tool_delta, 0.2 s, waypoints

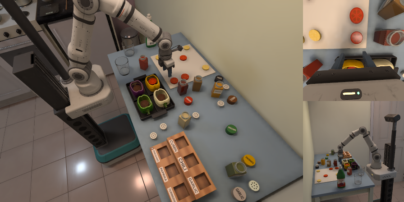R 52 679 679, 8 100 4, 44 0 -90, 57. Base. Camera 787, -6 83 56, 100 7 0

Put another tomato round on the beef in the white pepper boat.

R592512528500500499507 B500500500
